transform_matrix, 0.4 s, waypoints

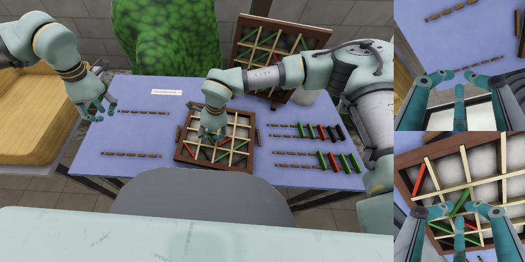R 429 -23 57, -1 2 -100, 59 -81 -2, 24, tips 0 -20 146, 17 10 146, -17 10 146. L 414 328 175, 0 0 -100, 21 -98 0, 21, tips 0 18 147, 17 -9 147, -16 -9 147. Base. Camera 96 7 600, 54 4 -84, 7 -100 0
right matrix: 0.807 0.590 -0.015 0.429 0.590 -0.807 0.020 -0.023 0.000 -0.025 -1.000 0.057; gripper: 0.024; thumb: 0.000 -0.020 0.146; index: 0.017 0.010 0.146; middle: -0.017 0.010 0.146
left matrix: 0.978 0.209 -0.003 0.414 0.209 -0.978 -0.004 0.328 -0.004 0.003 -1.000 0.175; gripper: 0.021; thumb: 0.000 0.018 0.147; index: 0.017 -0.009 0.147; middle: -0.016 -0.009 0.147
base: 0.000 0.000 0.000

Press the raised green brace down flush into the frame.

right matrix: 0.807 0.590 -0.016 0.424 0.590 -0.807 0.019 -0.011 -0.002 -0.025 -1.000 0.054; thumb: 0.000 -0.021 0.146
left matrix: 0.978 0.209 -0.003 0.414 0.209 -0.978 -0.003 0.328 -0.004 0.002 -1.000 0.175; index: 0.016 -0.009 0.147
